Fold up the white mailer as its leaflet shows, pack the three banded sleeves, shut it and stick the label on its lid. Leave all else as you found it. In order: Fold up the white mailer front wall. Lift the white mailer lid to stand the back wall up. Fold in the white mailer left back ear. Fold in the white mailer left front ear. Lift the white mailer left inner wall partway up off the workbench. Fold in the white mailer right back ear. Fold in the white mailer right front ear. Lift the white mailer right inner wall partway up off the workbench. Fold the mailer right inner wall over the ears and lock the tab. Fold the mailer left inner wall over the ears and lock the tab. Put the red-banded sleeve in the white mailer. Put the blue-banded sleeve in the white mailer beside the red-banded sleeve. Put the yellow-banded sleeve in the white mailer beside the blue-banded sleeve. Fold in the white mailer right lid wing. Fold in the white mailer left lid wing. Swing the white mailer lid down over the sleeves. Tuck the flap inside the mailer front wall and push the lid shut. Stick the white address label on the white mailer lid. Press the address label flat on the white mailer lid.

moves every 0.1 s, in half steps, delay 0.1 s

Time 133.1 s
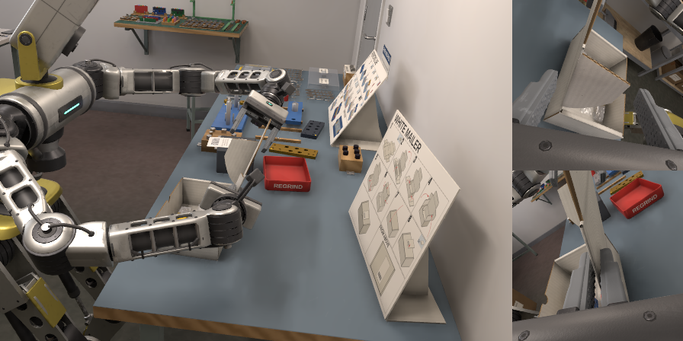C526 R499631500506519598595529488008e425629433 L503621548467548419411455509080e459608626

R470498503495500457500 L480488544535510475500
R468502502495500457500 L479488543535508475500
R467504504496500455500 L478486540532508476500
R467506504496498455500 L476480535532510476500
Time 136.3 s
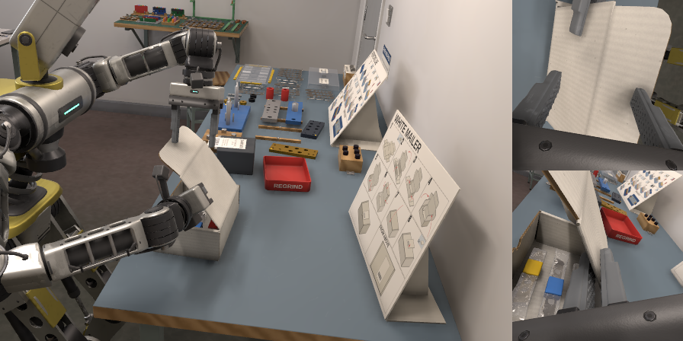C526 R479635503523516596579440491008e401637422 L473615516497597476401501516073e460578598

L492556503
L501558503
L508554502502500501488e506520501
L512538499e504510497
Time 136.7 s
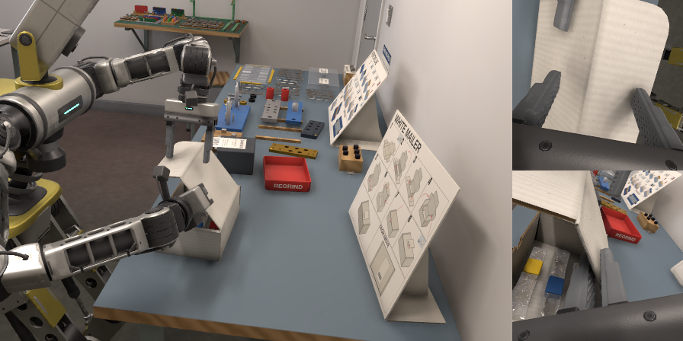C526 R480636502524516596579440491008e401637422 L471625516496597475401500516074e462583600

L514522498501502498481
L514510498
L512510499500500500490
L514512498502500501490
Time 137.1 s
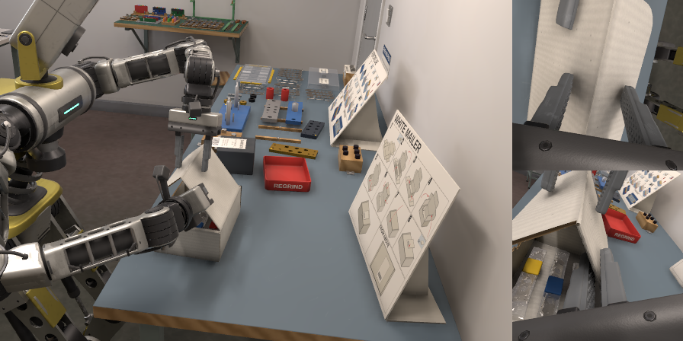C526 R480635502524516596579440490008e401637422 L473629516496597476401500516050e462585600

R500498500501500498500 L510514498501500498492
R493506501498500486500 L500524500498500486500
R485514504496500471500 L485534504496500471500
R480518504496500464500 L479540505496500464490
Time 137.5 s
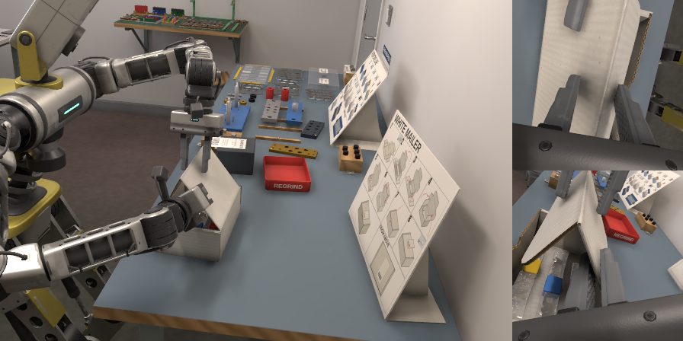C526 R480636502525516596576436491008e400638422 L474630516501597475401505516036e462585601

R482520504496500464500 L479540505494500463500
R487518503496500469500e478512500 L482538504495500466507
R492510503497500483500 L489526504
L499512502
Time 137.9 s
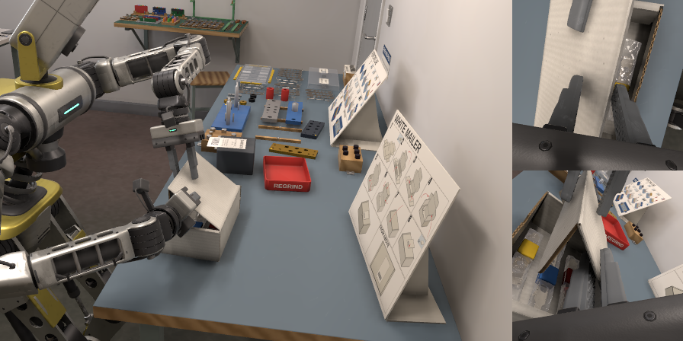C526 R476640503529513595557418494008e394641422 L470637517526592471406532515038e461583605

hold
R500500500500500500500 L500500500500500500500
hold
hold
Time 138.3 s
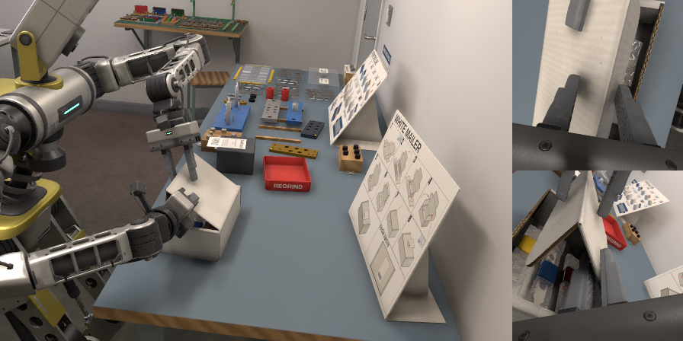C526 R475640503529512595555416494008e394641422 L469638517529591470407534515038e461583605

hold
hold
R495506502499500493500 L497512501499500493500
R491512504497500483500 L495526502498500481500
R488520505496498473500 L492536503496500471500
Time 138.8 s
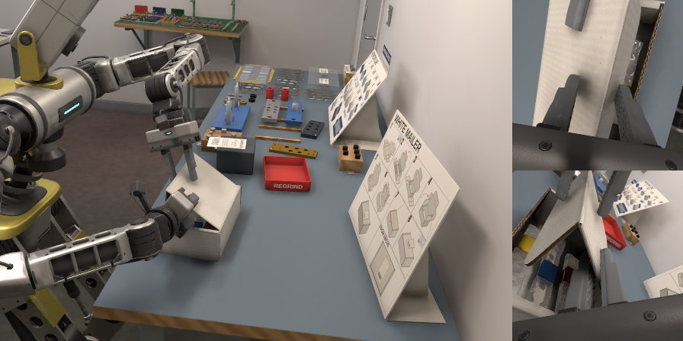C526 R475641503530512595553415494008e393642422 L469638517530590470408536515038e461583605

R488522505496498469516 L490540502496500471540
R492514503497500479500 L482536504498500490500
R496506496 L473526504502500510500
R491498473491500500500 L480512504
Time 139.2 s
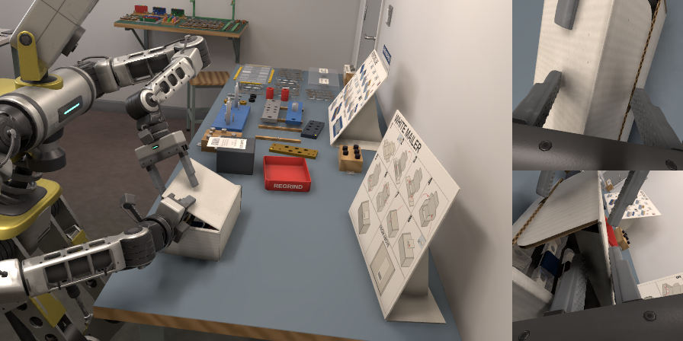C526 R473645504532509594536407497024e390646424 L466645518544584468415550514078e462584602

R484494447480500504500e479446465
R478490433470500505500e477426457 L496504500
R478488433466500505500e477422462 L496504500500502504500
R479480436465498507500e479420467 L490506502501502512500
